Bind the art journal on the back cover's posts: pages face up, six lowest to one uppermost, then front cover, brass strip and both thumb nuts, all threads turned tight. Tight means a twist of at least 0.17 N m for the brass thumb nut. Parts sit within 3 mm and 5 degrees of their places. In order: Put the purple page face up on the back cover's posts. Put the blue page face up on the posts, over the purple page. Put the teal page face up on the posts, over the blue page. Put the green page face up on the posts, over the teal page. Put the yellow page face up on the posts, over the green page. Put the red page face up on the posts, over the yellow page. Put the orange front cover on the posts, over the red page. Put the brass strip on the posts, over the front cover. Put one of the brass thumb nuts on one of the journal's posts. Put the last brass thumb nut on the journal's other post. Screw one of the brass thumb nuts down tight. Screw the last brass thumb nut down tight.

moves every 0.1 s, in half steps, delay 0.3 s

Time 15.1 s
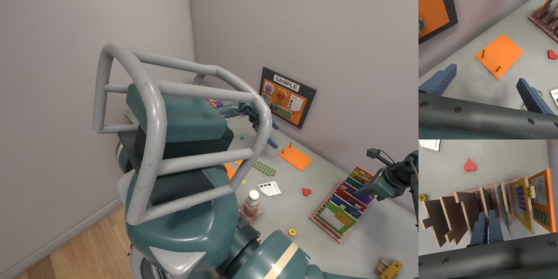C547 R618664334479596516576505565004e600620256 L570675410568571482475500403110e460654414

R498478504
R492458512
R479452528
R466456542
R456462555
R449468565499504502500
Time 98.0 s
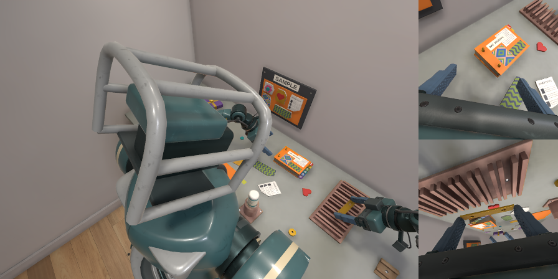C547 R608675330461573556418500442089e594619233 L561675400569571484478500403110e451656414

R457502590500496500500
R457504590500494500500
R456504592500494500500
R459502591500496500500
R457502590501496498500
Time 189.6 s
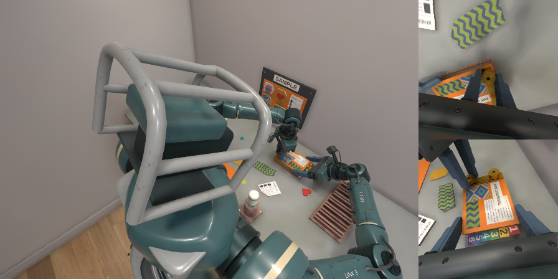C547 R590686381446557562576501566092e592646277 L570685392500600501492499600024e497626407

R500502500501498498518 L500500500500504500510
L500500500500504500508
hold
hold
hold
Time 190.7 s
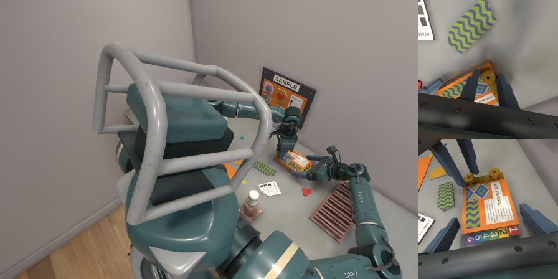C547 R590686381446557562575500566110e592647277 L570683392500600501503499600032e497625407

R515452452 L435468503
R510454439 L429472503
R508456429 L429470503
R508458425 L429470503
R506460428 L434472501
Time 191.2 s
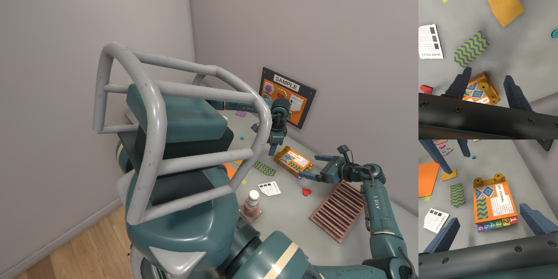C547 R593676373446557562575499566110e595642269 L557674392500600501502499600060e486622415

R504476458 L460484502
R501492487 L487496501
hold
hold
R500500500
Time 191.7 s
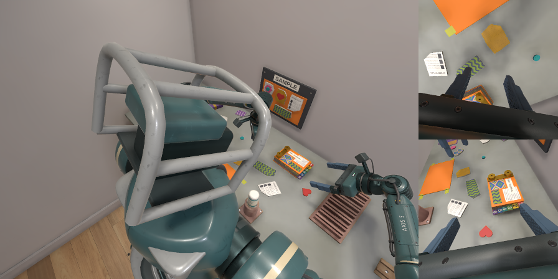C547 R595666355446557562575499566110e596638252 L540666392500600500502500600060e472620422

hold
hold
hold
hold
hold
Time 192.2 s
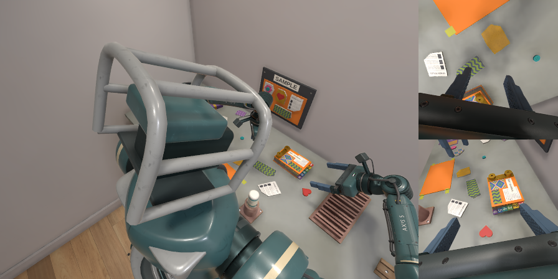C547 R595666355446557562575500566110e596638252 L540667392500600500502500600060e472620422

hold
hold
hold
hold
hold
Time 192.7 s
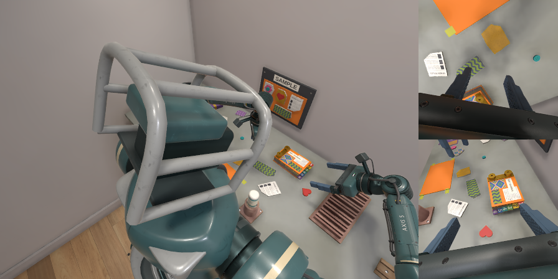C547 R595666355446557562575500566110e596638252 L540667392500600500502500600060e472620422

done
